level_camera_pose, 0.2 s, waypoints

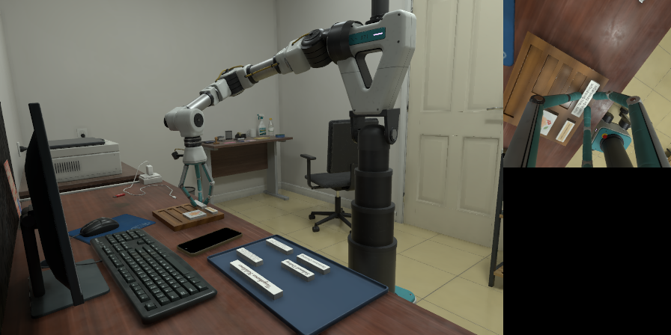R -200 325 1105, 3 100 3, 81 -4 59, 25, tips 0 -19 199, 16 10 199, -16 10 199. Base. Camera 355, -1 18 98, 100 5 0
R450581526503600503581496559025t500500500i500500500m500500500 B500500500

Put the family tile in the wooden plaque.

Rt500499500i501500500m499500500
